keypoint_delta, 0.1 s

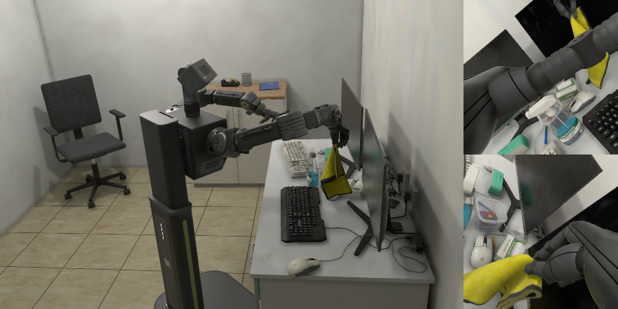R 386 770 1785, -1 100 1, 64 0 77, 0, tips 20 35 105, 18 48 107, 4 38 103, -10 38 102, -23 39 91. L 159 784 2047, 24 95 -19, -93 29 25, 81, tips 102 -1 27, 20 -110 93, 3 -115 97, -15 -122 82, -32 -103 71. Camera 1087, -3 40 92, 100 8 0

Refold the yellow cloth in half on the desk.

R501503495t500543469i497468483m501493495r500500500l500500500 L500500500t500500500i500499499m500501500r500500499
